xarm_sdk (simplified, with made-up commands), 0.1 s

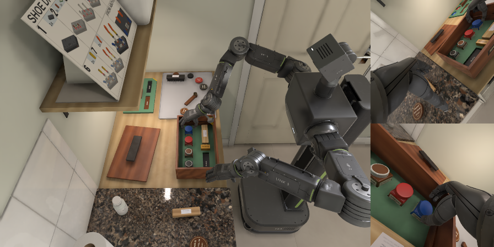R 599 -65 72, 10 0 -100, 99 5 10, 46, tips 13 10 104, 20 69 105, 5 69 105, -8 35 51, -18 33 47. L 468 285 191, 0 0 -100, -97 25 0, 81, tips 13 10 103, 18 -89 104, 3 -90 105, -11 -90 102, -24 -88 86. Base. Camera 576 732 1088, 3 -63 -78, -100 -1 -3
right.set_servo_cartesian([599.1, -64.8, 72.2, 174.5, 0.2, 93.1])
right.set_gripper_position(490)
right.move_thumb(13.1, 9.7, 104.4)
right.move_index(20.2, 68.9, 105.2)
right.move_middle(5.1, 68.6, 105.4)
right.move_ring(-8.2, 34.6, 51.4)
right.move_little(-18.0, 32.9, 46.8)
left.set_servo_cartesian([468.1, 284.6, 190.8, 179.8, -0.1, -104.5])
left.set_gripper_position(850)
left.move_thumb(12.7, 10.3, 103.3)
left.move_index(17.8, -89.0, 104.3)
left.move_middle(3.4, -89.5, 105.3)
left.move_ring(-10.6, -90.1, 102.1)
left.move_little(-23.7, -87.9, 85.8)
base.move(0.0, 0.0, 0.0)

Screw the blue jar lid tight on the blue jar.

right.set_servo_cartesian([598.7, -64.9, 74.5, 174.4, -0.2, 115.6])
right.set_gripper_position(489)
right.move_thumb(13.6, 10.1, 104.3)
right.move_index(20.2, 69.2, 105.1)
right.move_middle(5.1, 68.4, 105.4)
right.move_ring(-8.1, 34.3, 52.9)
right.move_little(-17.2, 32.3, 47.8)
left.set_servo_cartesian([468.4, 285.0, 190.5, 179.7, -0.1, -104.4])
base.move(0.0, 0.1, 0.0)
